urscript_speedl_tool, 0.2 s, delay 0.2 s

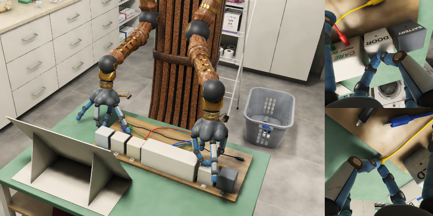R -226 971 1322, -9 95 -30, -41 -31 -86, 0, tips 0 -9 177, 134 0 167, 0 9 176, -131 0 169. L 211 898 1019, 2 98 -21, 100 0 8, 0, tips 0 7 179, 116 0 177, 0 -7 178, -115 0 177. Camera 1854, 3 55 84, 100 -5 0

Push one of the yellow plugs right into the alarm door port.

speedl(in_tool([0.025, -0.003, 0.001, 0.00, 0.00, 0.00]), a=5) # right
rq_move(252) # right
set_thumb([0.000, -0.010, 0.004]) # right
set_index([0.057, 0.000, -0.047]) # right
set_middle([-0.001, 0.013, 0.008]) # right
set_ring([-0.100, 0.000, -0.068]) # right
speedl(in_tool([0.000, 0.000, 0.000, 0.00, 0.00, 0.00]), a=5) # left
rq_move(255) # left
set_thumb([0.000, 0.000, 0.000]) # left
set_index([0.000, 0.000, 0.000]) # left
set_middle([0.000, 0.000, 0.000]) # left
set_ring([0.000, 0.000, 0.000]) # left
